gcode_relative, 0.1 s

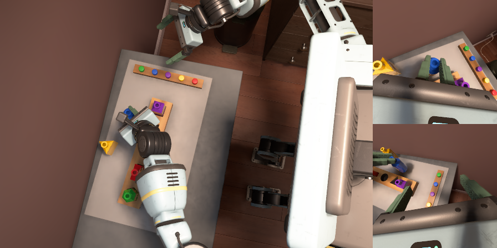R 595 -295 207, 64 30 -70, 42 -91 0, 110. L 678 -73 137, 58 -45 -67, -62 -79 0, 21. Base. Camera 453 90 1076, 4 -17 -98, -98 -19 -1

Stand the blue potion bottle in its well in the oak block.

T2 G91 G1 X-7.8 Y12.0 Z2.1 A0.1 B0.0 C4.2 S0.2
